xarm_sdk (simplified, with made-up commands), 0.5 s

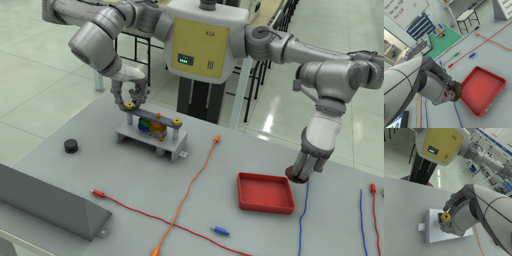R 582 -85 125, 0 0 -100, -81 58 0, 28, tips 15 28 134, 26 72 135, 7 72 135, -11 44 71. L 673 403 128, 0 0 -100, -100 10 0, 9, tips 16 -36 134, 26 -63 136, 7 -61 136, -11 -46 63. Camera 1286 244 648, -78 -15 -61, -27 96 11
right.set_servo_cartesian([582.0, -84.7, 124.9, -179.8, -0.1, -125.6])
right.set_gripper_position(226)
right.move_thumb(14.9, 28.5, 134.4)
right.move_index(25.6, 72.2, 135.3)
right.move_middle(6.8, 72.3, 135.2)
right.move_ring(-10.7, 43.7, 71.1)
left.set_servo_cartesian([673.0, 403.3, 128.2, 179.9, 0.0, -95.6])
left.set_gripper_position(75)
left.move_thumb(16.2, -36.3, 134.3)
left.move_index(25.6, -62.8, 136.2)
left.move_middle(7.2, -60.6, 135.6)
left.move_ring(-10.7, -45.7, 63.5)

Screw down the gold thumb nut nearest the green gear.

right.set_servo_cartesian([582.0, -84.7, 124.8, -179.8, -0.2, -125.7])
right.set_gripper_position(37)
right.move_thumb(15.5, 34.2, 133.5)
right.move_index(25.6, 65.7, 135.4)
right.move_middle(6.8, 66.8, 134.9)
right.move_ring(-10.8, 44.1, 70.6)
left.set_gripper_position(0)
left.move_thumb(16.2, -42.7, 132.5)
left.move_index(24.6, -58.2, 134.8)
left.move_middle(7.2, -58.6, 134.7)
left.move_ring(-10.7, -45.7, 63.4)
